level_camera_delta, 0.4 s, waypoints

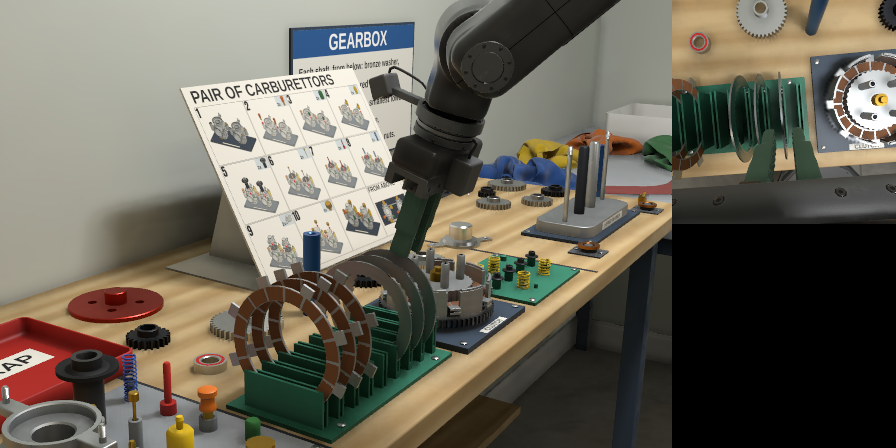R 80 262 920, -25 95 17, 55 0 83, 16. Base. Camera 394, 0 26 97, 100 -1 0

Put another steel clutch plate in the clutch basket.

R496516504
